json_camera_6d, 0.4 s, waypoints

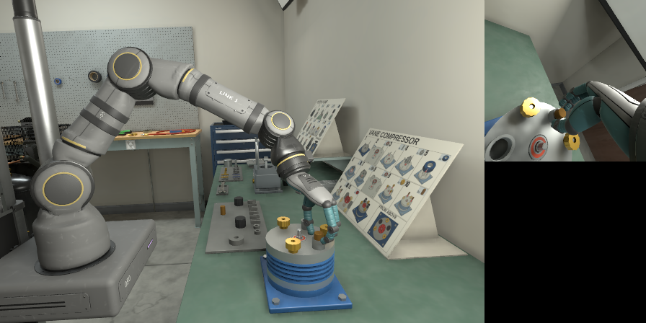R 143 134 526, 5 98 19, 50 14 -85, 26, tips 13 20 104, 20 59 105, 5 59 105. Base. Camera 368, -4 -98 -20
{"arm": {"position": [0.143, 0.134, 0.526], "rotation": [0.864, -0.142, 0.483, 0.501, 0.142, -0.854], "gripper": 0.026, "thumb": [0.013, 0.020, 0.104], "index": [0.020, 0.059, 0.105], "middle": [0.005, 0.059, 0.105]}, "base": [0.000, 0.000, 0.000]}

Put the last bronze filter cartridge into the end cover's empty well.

{"arm": {"position": [0.142, 0.099, 0.574], "rotation": [0.785, -0.164, 0.598, 0.617, 0.120, -0.778], "gripper": 0.026, "thumb": [0.012, 0.020, 0.104], "index": [0.020, 0.058, 0.105], "middle": [0.005, 0.059, 0.105]}, "base": [0.000, 0.000, 0.000]}
